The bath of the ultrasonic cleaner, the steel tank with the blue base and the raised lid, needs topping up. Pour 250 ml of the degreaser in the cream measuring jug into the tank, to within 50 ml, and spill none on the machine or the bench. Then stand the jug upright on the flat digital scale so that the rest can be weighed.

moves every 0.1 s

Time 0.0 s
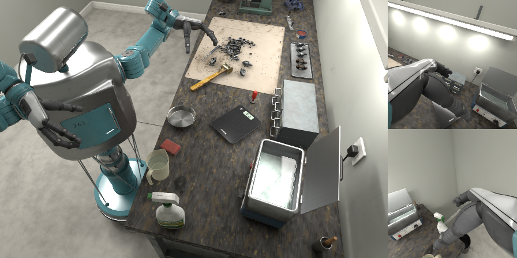C553 R420633348574566516522498402096t515488623i521606624m504606625e331632319 L505641449538556426411501455096t515512623i521394624m504394625e458669523

hold
R500498500 L500498500e497496501
R499493501e502495500 L500493501e490488505
R499485501e502489501 L499486501e485479507
R499479501e501484502 L499480501e485472507
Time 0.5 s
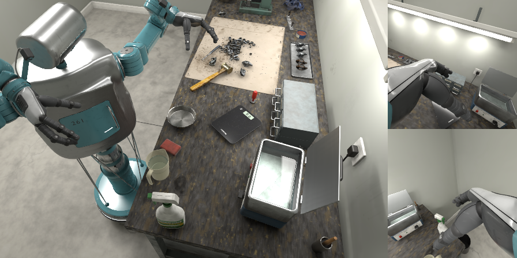C553 R419629349574566516522498403096t515488623i521606624m504606625e331630320 L505637449538556426411502455096t515512623i521394624m504394625e454664524

R500475501e501481503 L499475501e488468506
R500475500e501480503 L500474500e491469505
R500480500e500483502 L500479500e493474504
R500483500e500485501 L500483500e495479504
R500482500e500483501 L500482500e495478504
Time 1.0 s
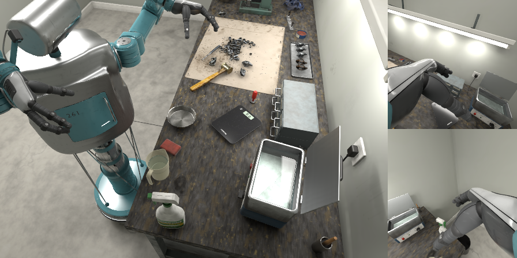C553 R419617349574566516522498403096t515488623i521606624m504606625e331620321 L505625450538556426411502455096t515512623i521394624m504394625e450648527

R501478499e499480502 L501479500e495474504
R500478500e499480502 L500479499e495473503
R500482500e499483501 L500481499e495476503
R500483499e499484501 L500482500e495477503
R501482499e499482501 L500481500e495477503
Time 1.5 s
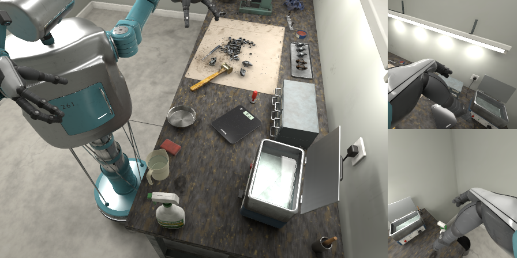C553 R419606349574566516522498403096t515488623i521606624m504606625e331610322 L505614449538556426411502455096t515512623i521394624m504394625e447635529

R500479500e500481501 L500479500e495474503
R500480500e500481501 L500480500e494473503
R500484499e499483500 L501483499e492475503
R500490499e499489499 L501490499e492481503
Le494492502
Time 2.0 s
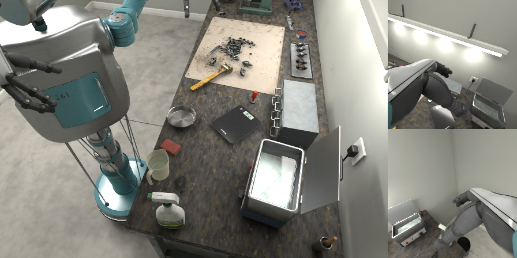C553 R419598348574566516522498403096t515488623i521606624m504606625e331602322 L505606449538556426411502455096t515512623i521394624m504394625e444622530

hold
R501500500
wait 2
Li500499500
Lt500505498i500494497m500497498
Lt499512494i500488494m500490494
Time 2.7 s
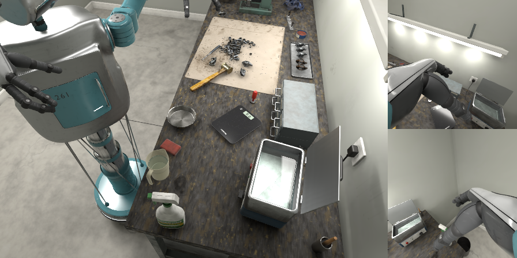C553 R420598348574566516522498403096t515488623i521606624m504606625e331602322 L505606449538556426411502455096t515513623i521394624m504393625e443621530

Lt499519489i500481488m500482489
Lt501520485i500480486m500482487
Lt498513489i500486489m500489491
Lt500506493i500492492m500492493
Lt500502497
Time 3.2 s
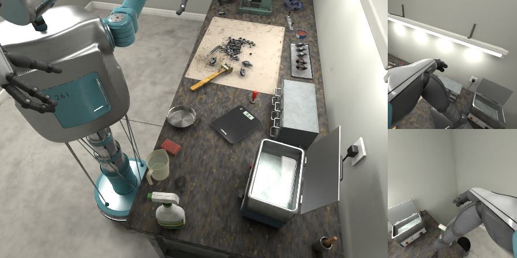C553 R420598348574566516522498403096t515488623i521606624m504606625e331602322 L505606449538556426411502455096t514536607i521372609m504373611e443621530

hold
L500500498t501497503i500507505m500504504
L502501492500502501500t500491508i500513510m500511509e512499497
L506503484501504502500t500489510i500512510m500512510e521496495
L510507474502506503500t500490508i500512508m500513509
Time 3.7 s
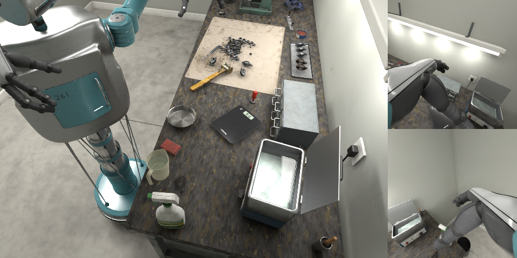C553 R419598348574566516522498402096t515488623i521606624m504606625e331602322 L506607447536556426410501457096t515531611i521379614m504377615e448621529

L513511464502508503500t500492505i500505504m500506504
L515516457501510503500t500494503i500505503m500505503
L516521454501512503500t500495502i500502501
L516525454501512503500t500499501i500503502
L515528455500512503500t500498500i500507503m500505502
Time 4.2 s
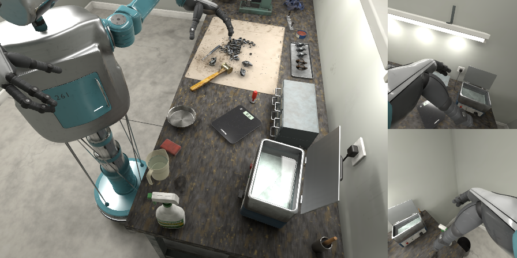C553 R420598348574566516522498402096t515488623i521606624m504606625e331602322 L513615426519560423404496473096t515519619i521388621m504387622e467615521

L513531457499512502500t500504498i501500500m500501500
L511535459498513501500t500499501i500499499
L510538462498513501500t500499501i500496498m500498499
L509542466497514501500
L508546471496515500500
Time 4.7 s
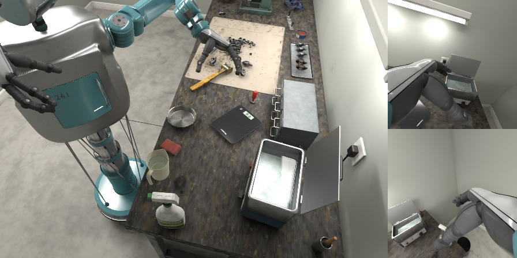C553 R420598348574566516522498402096t515488623i521606624m504606625e331602322 L519636402496559419400492499096t515519620i521388621m504388622e480618511

L507548478495515500500
L506547484494515501500
L506544490493515501500
L506537496493513501500
L506531501493512502500
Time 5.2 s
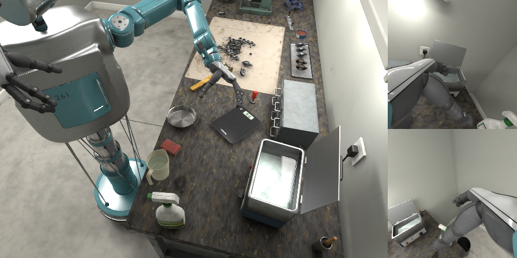C553 R420598348574566516522498402096t515488623i521606624m504606625e331602322 L521659394473550418404492527096t515518620i521388621m504388622e485620507

L506523504494508502500
L504515504496505501500
L501511503496504501500
L499513503497504501500
L500513503497504501500
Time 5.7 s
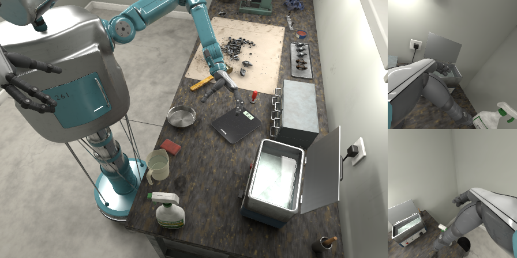C553 R420598348574566516522498402096t515488623i521606624m504606625e331602322 L522668396462542418408493539096t515518620i521388621m504388622e489613500

L499517504496505502500
L493530506492506502500
L487544507488505503500
L479549504487502502500
L472548501489499501500
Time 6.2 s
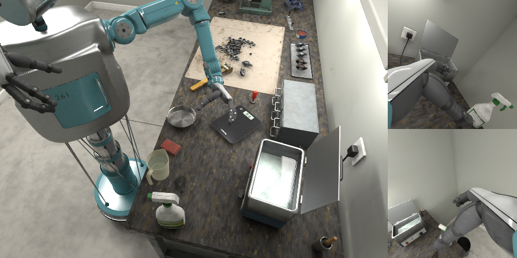C553 R420598348574566516522498403096t515488623i521606624m504606625e331602322 L516685398454527415412497547096t515518620i521388621m504388622e494625496

L465544500492496501500
L461541502494493501500
L458538503496491500500
L456536502497491500500
L454534502498490500500
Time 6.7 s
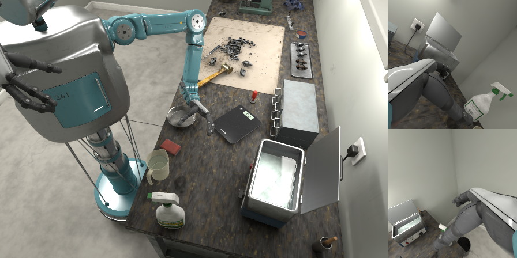C553 R420598348574566516522498402096t515488623i521606624m504606625e331602322 L496706399465516408407501536096t515518620i521388621m504388622e496643491

L453532503499489500500
L452530506501489500500
L452529507501489500500
L453529503501487500500
L455530496501485500500
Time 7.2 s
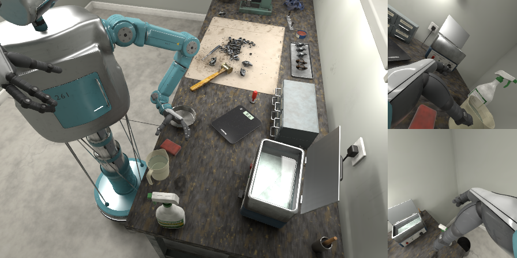C553 R420598348574566516522498403096t515488623i521606624m504606625e331602322 L472722401486517402401501514096t515518620i521388621m504388622e488668486

L462526489502485500500
L470521487502486500500
L481515489501490500500
L489509492501494501500
L496504496501497501500
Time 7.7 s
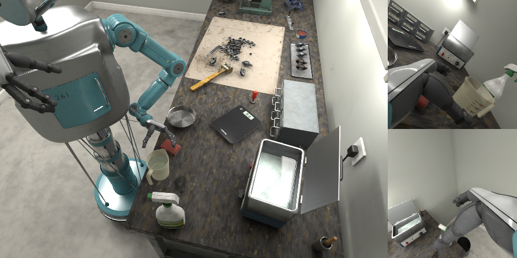C553 R420598348574566516522498403096t515488623i521606624m504606625e331602322 L458733396507519402400500493096t515518620i521388621m504388622e473688479

L499501499
L500500500500500500500
hold
L499500499
L498501498500498500500
L497503496500495500500
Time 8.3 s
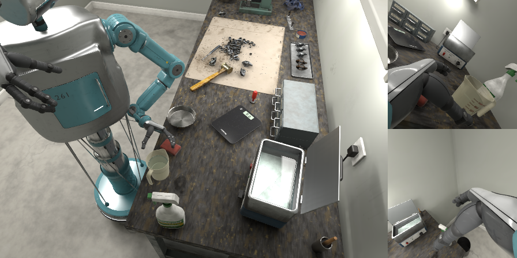C553 R420598348574566516522498402096t515488623i521606624m504606625e331602322 L458733395509519402400500491096t515518620i521388621m504388622e472689478

L495506494500491500500
L493508490500487500500
L493509486500485500500
L494510484500483500500
L495511482500483500500e462519477
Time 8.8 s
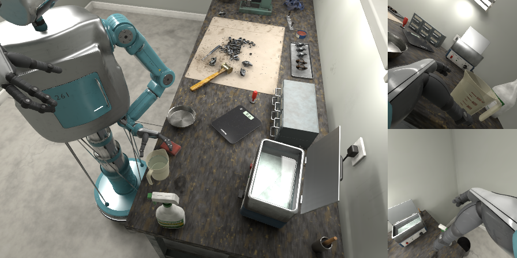C553 R420598348574566516522498402096t515488623i521606624m504606625e331602322 L456737389532519407405500468096t515518620i521388621m504388622e459698470

L497511480500483500500e459517477
L501510478500484500500e461513476
L505509477500486500500e467509475
L508505480501491501500
L508503485501495501500
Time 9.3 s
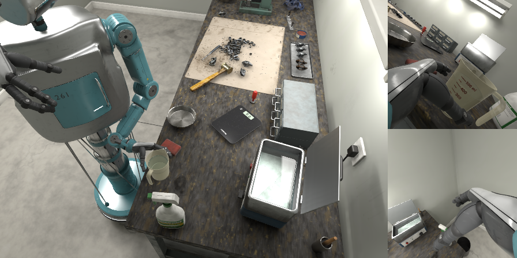C553 R419598348574566516522498402096t515488623i521606624m504606625e331601322 L458742379555519418417500444096t515518620i521388621m504388622e441704458

L507501489
L505500492
L503500496500500500500
hold
L500500500
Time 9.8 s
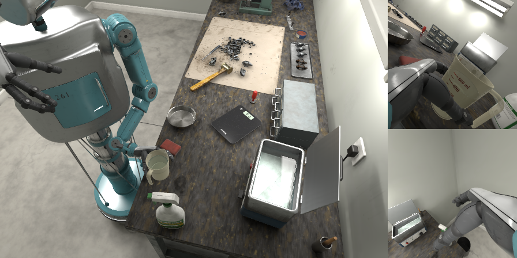C553 R420598348574566516522498402096t515488623i521606624m504606625e331602322 L460742375556519420418500443096t515518620i521388621m504388622e441704454

hold
Lt500496502i500503502m500502502
Lt500495503i500505503m500504503
Lt500495503i500506503m500505503
Lt500495502i500506503m500506502
Lt500494502i500505502m500506501
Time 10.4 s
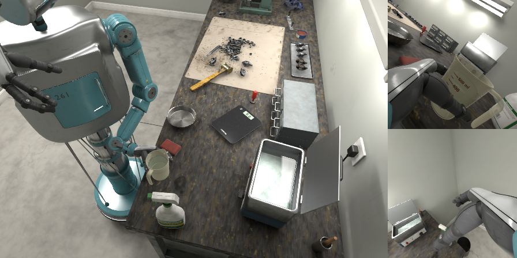C553 R420598348574566516522498402096t515488623i521606624m504606625e331602322 L460742375556519420418500443096t515512623i521394624m504394625e441704454

Lm500505500
Li500505501m500505500
Lt500502499i500499500m500505500
Lm500506500
Li500498499m500505500
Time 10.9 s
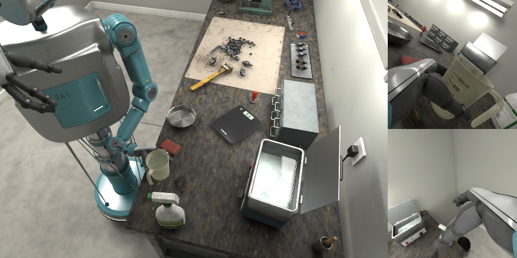C553 R420598348574566516522498402096t515488623i521606624m504606625e331602322 L460742375556519420418500443096t515512623i521396625m504402625e441704454

Lm500505500
Lt500501500m500505500
Lm500505500
Lm500505500
Lm500505500
Lt500492502i500508502m500502500
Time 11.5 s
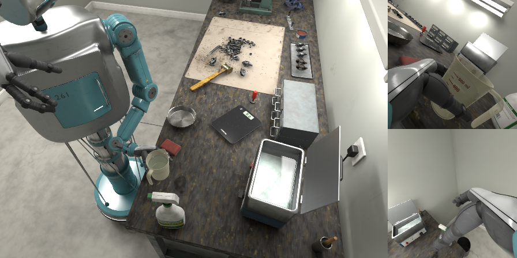C553 R420598348574566516522498403096t515488623i521606624m504606625e331602322 L460742375556519420418500443096t515513623i521396624m504409625e441704454

Lt500480504i500516503m500506500
Lt501469504i499523503m500510499
Lt501472503i499518502m500512499
Lt501470503i500519500m500516498
L500499499
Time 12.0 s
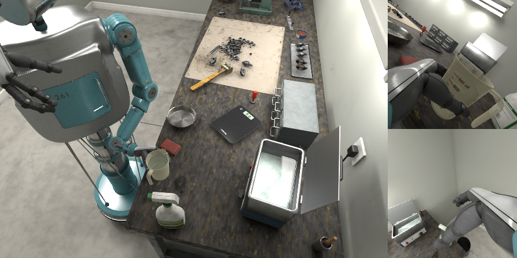C553 R420598348574566516522498403096t515488623i521606624m504606625e331602322 L460742375556519420418500443082t515506625i521408627m504410625e441704454

L502495499t501469503
L505488498i500515500
L509478497
L514470496
L521462493499501500500e524495506
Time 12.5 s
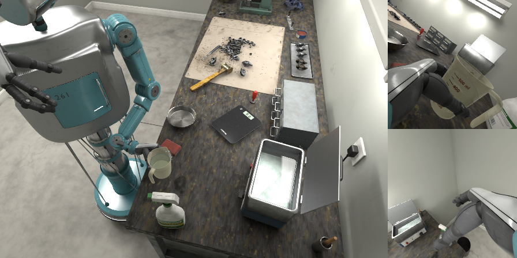C553 R420598348574566516522498403096t515488623i521606624m504606625e331602322 L464734374556520420418500443082t513506625i521408626m504409625e445704457

L527458491e529493504
L532458489500501499500e529491502
L534460489500501499500e527490500
L536462488t504470503e527490499
L537464488e526489497
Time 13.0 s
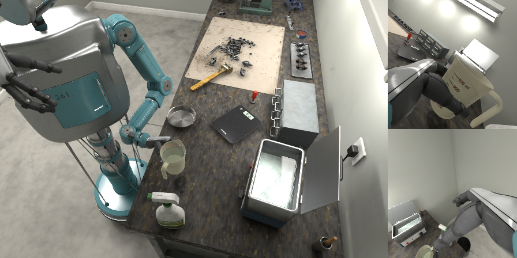C553 R420598348574566516522498403096t515488623i521606624m504606625e331602322 L481713368555519419417500444082t514506625i521408626m504409625e460699458

L539466487500501500500e526488496
L540467487e525486496
L541470487e524486495
L542472486499501500500e523485493
L544474485e522485493
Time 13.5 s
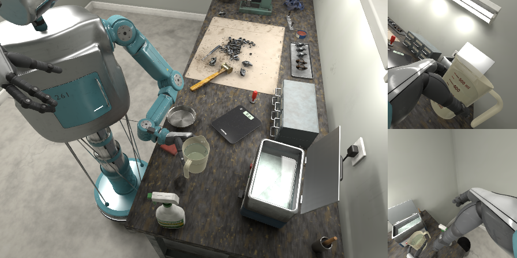C553 R420598348574566516522498403096t515488623i521606624m504606625e331602322 L502697361553519418416500446082t515506625i521408626m504409625e473692455

L545476485e521484492
L546478485500501500500
L547480485
L548484485
L548487484500501500500
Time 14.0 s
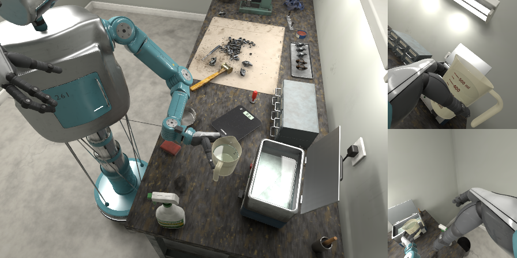C553 R420598348574566516522498402096t515488623i521606624m504606625e331601322 L525687353552519417415500447082t515506625i521408626m504409625e482684450

L548490484
L549494484
L549499484500501500500e509484479
L548502484e507484476
L542505486e504487475
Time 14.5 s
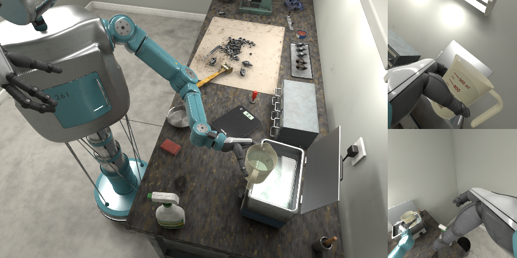C553 R420598348574566516522498402096t515488623i521606624m504606625e331601322 L554684344551519416414500448082t515506625i521408626m504409625e487676439

L533507489e501489476
L523506492
L514504495
L505503498
hold
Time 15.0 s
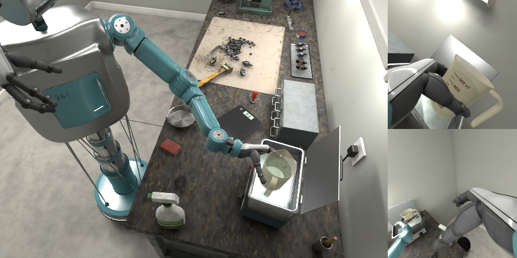C553 R420598348574566516522498402096t515488623i521606624m504606625e331601322 L565687340551519416414500448082t515506625i521408626m504409625e487672430

L499500500
hold
L499499500499501500500
L498499498496501502500
L498499497493500504500
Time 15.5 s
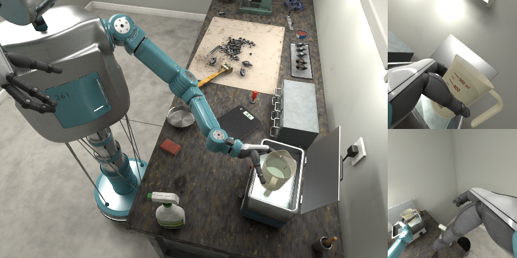C553 R420598348574566516522498402096t515488623i521606624m504606625e331602322 L565687340550518415414499449082t515506625i521408626m504409625e487672430

L496500494489500506500
L495500493486500508500t502471503
L495499493485500509500
L496498494485500509500t501468502i500518500m500514498
L496498494484500509500
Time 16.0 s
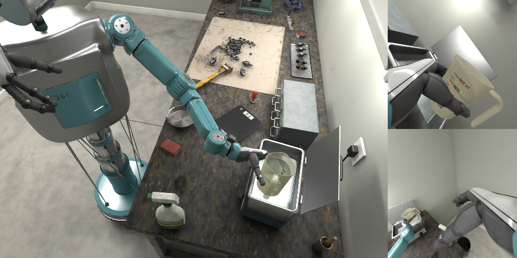C553 R420598348574566516522498402096t515488623i521606624m504606625e331602322 L563686336548504412416474453082t514506625i521408626m504409625e485674428

L497498495484500508500
L497498495484500508500
L497498496485500508500
L498498497489500507500
L498498498492500505500
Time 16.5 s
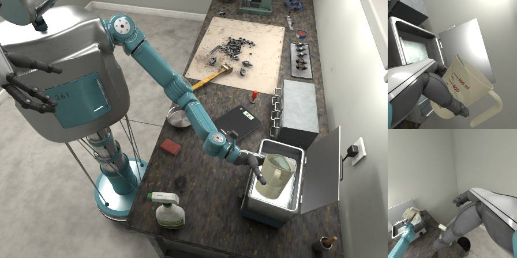C553 R420598348574566516522498402096t515488623i521606624m504606625e331602322 L562685334549487414422450463081t513504625i521408626m503409625e482675426

L499498499493500504500
L499499499493500504500
L499498499493500504500
L499498499493500503500
L499498499493500503500
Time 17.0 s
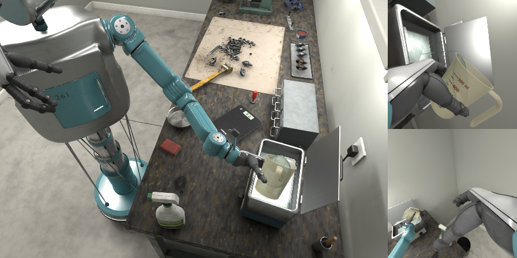C553 R420598348574566516522498402096t515488623i521606624m504606625e331602322 L561685333550479416426440470081t513504625i521408626m503409625e481676425

L499498499493500504500
L499497499493500504500e501499500
L499497499493500504500
L500497500493500504500
L500498500493500504500
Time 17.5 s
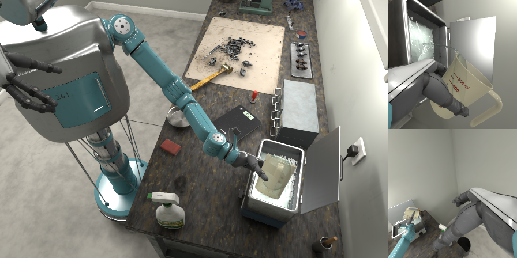C553 R420598348574566516522498403096t515488623i521606624m504606625e331601322 L561684333552473419430431478081t513504625i521408626m503408625e481676425

L500498500494500504500
L499498500494500504500
L500498500493500504500
L500498500493500504500
L500497500493500503500
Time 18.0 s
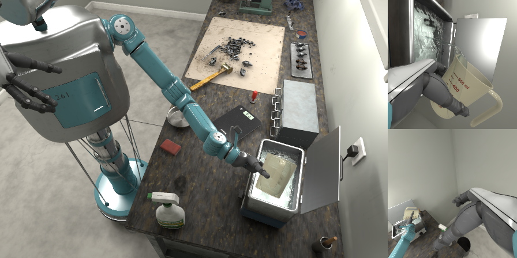C553 R420598348574566516522498402096t515488623i521606624m504606625e331601322 L561683333554467423436424487081t514504625i521408626m504408625e480677425

L500497500493500503500
L500498501493500504500
L500499501494500504500
L500499500496500502500
L500499500
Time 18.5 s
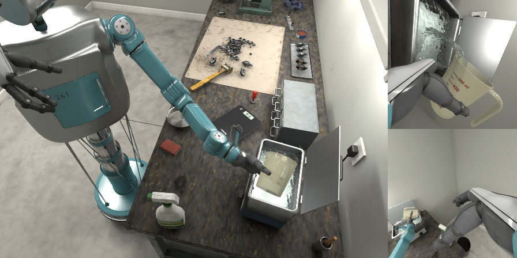C553 R420598348574566516522498402096t515488623i521606624m504606625e331601322 L562682333556461427440420496081t514504625i521408626m504409625e479678424

hold
hold
hold
hold
hold
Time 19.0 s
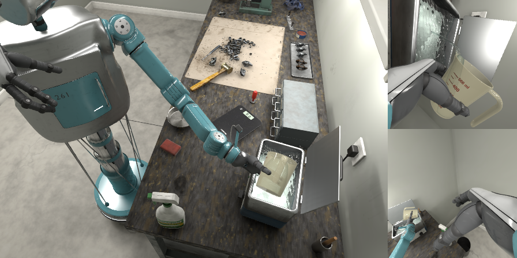C553 R420598348574566516522498402096t515488623i521606624m504606625e331601322 L562682333556461427440420496081t514504625i521408626m504409625e479678424

L499499500501500500500
L499500500504500498500
L499501499508500496500
L500502499511500494500
L500502499514500492500
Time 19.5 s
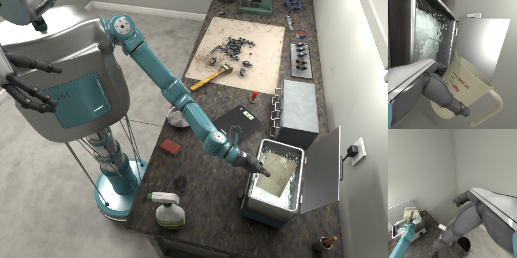C553 R420598348574566516522498403096t515488623i521606624m504606625e331601322 L561682333555465424437423490081t514504625i521408626m504409625e480677425

L500503500515500491500
L500502500515500491500
L500502501515500491500
L501501502515500492500
L501501503516500492500
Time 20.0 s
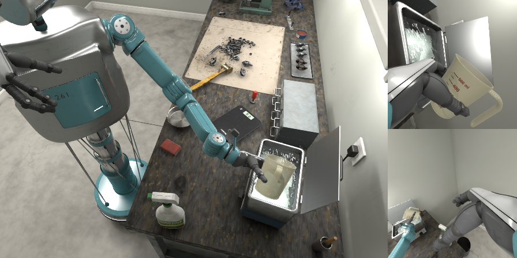C553 R420598348574566516522498402096t515488623i521606624m504606625e331601322 L561685333550480416425441469081t514504625i521408626m504409625e481676425

L501501503515500492500
L502501504515500491500
L503501504515500491500e507495504
L503500505515500491500
L503500506515500492500
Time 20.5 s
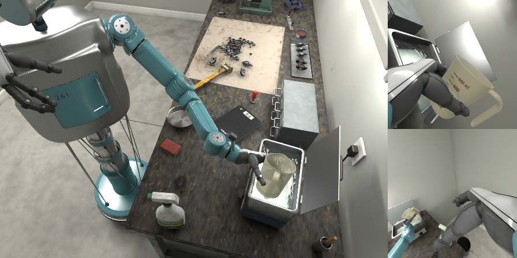C553 R420598348574566516522498402096t515488623i521606624m504606625e331602322 L562686335549497413418465455081t514504625i521408626m504409625e484674427

L503499506515500492500
L503499506515500491500
L504500507515500491500
L504500507515500492500
L503499506512500494500
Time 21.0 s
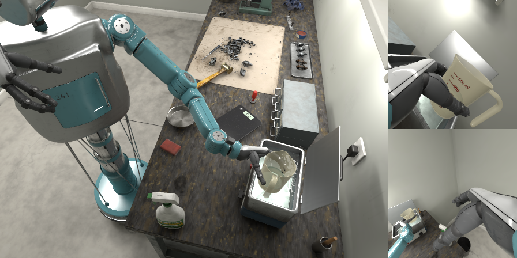C553 R420598348574566516522498403096t515488623i521606624m504606625e331602322 L564687339550514414414492449081t514504625i521408626m504409625e487673430

L502499505509500495500
hold
hold
L500499501
L498498505
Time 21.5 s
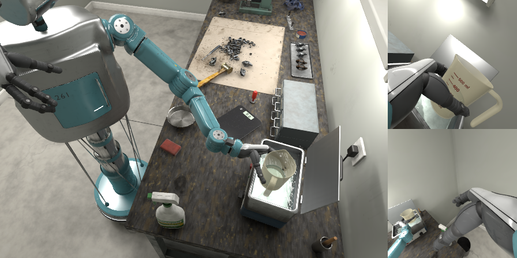C553 R420598348574566516522498403096t515488623i521606624m504606625e331602322 L565687340550519416414500449081t514504625i521408626m504409625e487672431

L494495511
L489492520500501500500
L485491528e509503540
L483491538500502500500e510499550
L481491545e509496557
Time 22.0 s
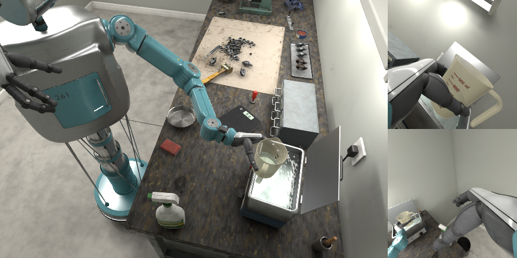C553 R420598348574566516522498403096t515488623i521606624m504606625e331601322 L559684352549519415413500450081t514504625i521408626m504409625e491674448

L482494550499502500500e507491559
L483498551499503500500e505486558
L485501552e504479556
L487506552500502499500
L490510551499502499500
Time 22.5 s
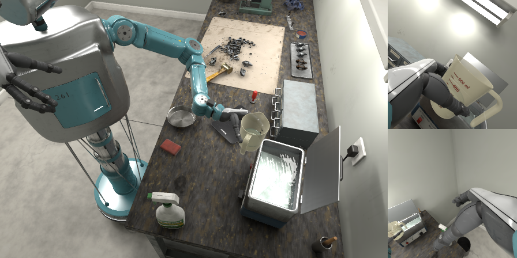C553 R420598348574566516522498403096t515488623i521606624m504606625e331602322 L550683379546519413412500453081t514504625i521408626m504409625e493665478

L492513551499502500500
L494516550500502500500
L495519549500502500500
L496523548499502500500
L498526547499502500500
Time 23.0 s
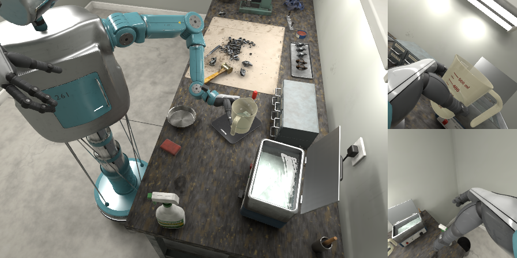C553 R420598348574566516522498403096t515488623i521606624m504606625e331602322 L546691403543518411410500457081t514504625i521408626m504409625e494645493

L500529545
L501532543500501500500
L502536540500502500500
L503539538500502500500
L504542534
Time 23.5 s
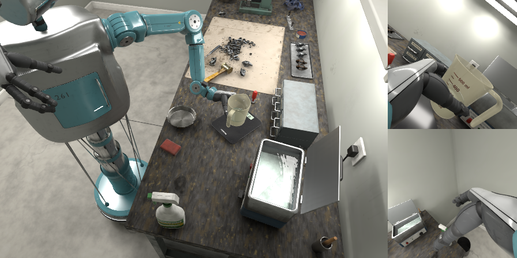C553 R420598348574566516522498403096t515488623i521606624m504606625e331602322 L546711427539518409408500461081t514504625i521408626m504409625e492646496

L504543530500501500500e485534505
L504543524500502500500
L505541518
L504535512
L503526507500500500500
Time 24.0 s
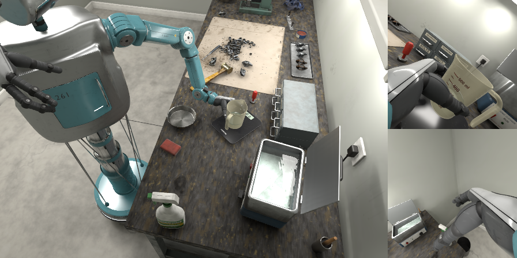C553 R420598348574566516522498403096t515488623i521606624m504606625e331602322 L549733439536517408407500463081t514504625i521408626m504409625e483666496

L502516503
L501510501
hold
hold
hold
